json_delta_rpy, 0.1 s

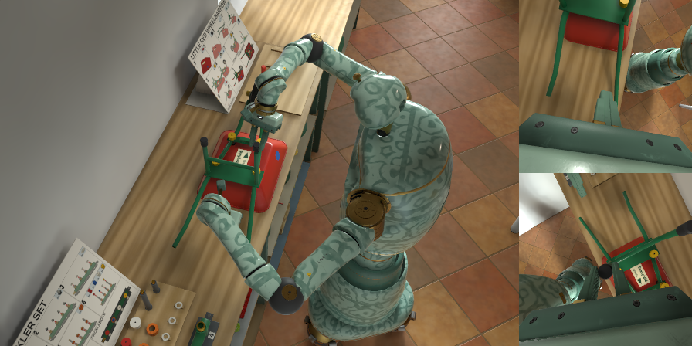R 446 62 1153, 9 35 -93, 97 -24 0, 24. L 470 289 1043, 0 -42 -91, -100 1 -1, 0. Base. Camera 140 1039 2391, 17 -57 -80, -96 -29 0

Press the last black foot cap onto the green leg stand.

{"right": {"position": {"x": 0.0, "y": -0.2, "z": -0.6}, "rotation": {"roll": 0.2, "pitch": 0.1, "yaw": 0.0}, "grip": 0.00}}
